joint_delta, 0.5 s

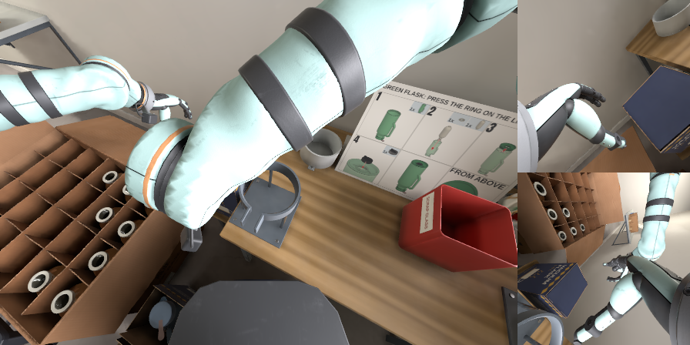R joints 136 26 -92 122 84 -79 87, 384 111 273, 44 -23 -87, 45 89 0, 81, tips 13 -24 95, 18 102 96, 3 103 97. L joints 88 76 -79 103 92 -51 41, 590 231 183, 0 0 -100, -89 46 0, 70, tips 12 2 104, 18 -81 105, 3 -81 105. Torso joints 168. Base. Head 0 45. Camera 188 2 567, 53 0 -85, 0 -100 0

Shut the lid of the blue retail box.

done
